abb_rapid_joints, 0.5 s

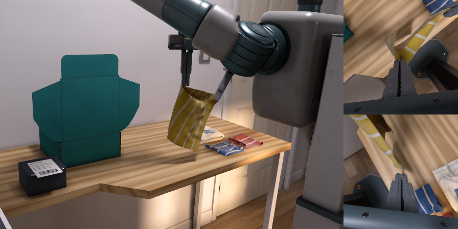R joints 106 47 -109 142 -102 53 52, 431 -93 256, 14 42 -90, 75 -64 -18, 2. L joints 121 31 -107 130 -71 70 59, 429 90 335, 2 -5 -100, -56 -83 3, 2. Torso joints 806. Base. Camera -420 916 547, 71 -65 -27, -66 -75 6
T_ROB_R: MoveAbsJ [105.6,46.6,-109.2,142.2,-102.1,53.1,51.9], vmax, fine, tool0;
T_ROB_R: g_MoveTo 1.8;
T_ROB_L: MoveAbsJ [121.0,30.7,-107.1,130.4,-70.8,70.3,58.9], vmax, fine, tool0;
T_ROB_L: g_MoveTo 2.3;
Set_torso [805.6];
Set_base [0.0,0.0,0.0];

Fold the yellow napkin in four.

T_ROB_R: MoveAbsJ [111.5,37.0,-108.7,141.0,-88.5,65.1,67.1], vmax, fine, tool0;
T_ROB_R: g_MoveTo 0.2;
T_ROB_L: MoveAbsJ [115.2,31.0,-107.8,136.6,-78.8,67.9,48.2], vmax, fine, tool0;
T_ROB_L: g_MoveTo 4.8;
Set_base [0.0,0.1,0.0];
